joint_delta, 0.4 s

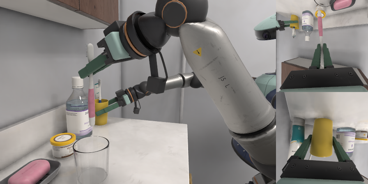R joints 99 -10 -116 35 -98 19 -141, 743 114 58, 81 45 -38, -49 87 0, 68. L joints 81 53 -16 66 77 -85 -16, 595 444 253, 83 -37 -41, 36 93 -11, 8. Torso joints 205. Camera 396 789 285, 24 -95 -19, -97 -25 1

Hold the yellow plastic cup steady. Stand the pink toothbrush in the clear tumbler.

R500500500499500500500491 L480532524476524489454492
